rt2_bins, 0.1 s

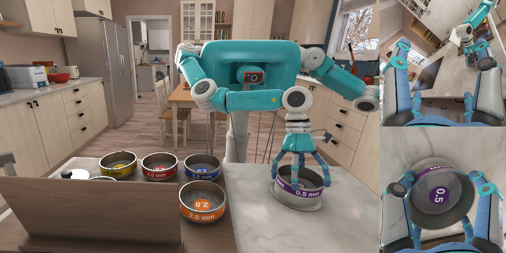R 533 74 55, 30 7 -95, 81 -54 21, 111, tips 0 -63 124, 62 0 124, 0 61 124, -62 0 124. L 415 401 339, 47 -88 -9, -88 -47 -3, 126, tips 0 73 123, 73 0 123, 0 -73 123, -73 0 123. Base. Camera 1006 -192 375, -93 -7 -35, -7 100 0

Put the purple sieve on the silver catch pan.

0 128 128 128 128 128 128 60 128 127 128 131 128 128 128 131 128 126 128 128 128 128 128 128 128 128 0 128 128 128 128 128 128 128 128 128 128 128 128 128 128 128
